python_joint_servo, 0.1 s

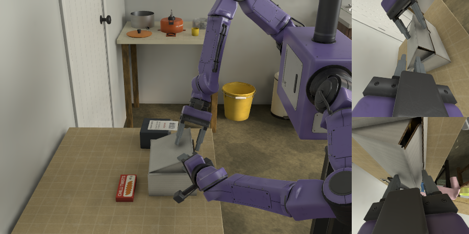R joints 135 0 28 119 -27 7 125, 444 12 129, 28 47 -84, -95 0 -32, 60. L joints 25 75 124 118 149 27 3, 451 143 145, 38 -89 -27, -42 10 -90, 24. Torso joints 769. Base. Camera 452 1152 816, 2 -89 -46, -100 -2 0
right.servo_j([2.360, -0.005, 0.490, 2.081, -0.466, 0.131, 2.185])
right.gripper.move(0.060)
left.servo_j([0.431, 1.304, 2.172, 2.058, 2.598, 0.473, 0.048])
left.gripper.move(0.024)
torso.move(0.769)
base.move(0.000, 0.000, 0.000)

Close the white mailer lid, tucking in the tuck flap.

right.servo_j([2.210, 0.165, 0.583, 1.950, -0.391, -0.240, 2.245])
left.servo_j([0.675, 1.260, 2.021, 1.997, 2.282, 0.607, 0.280])
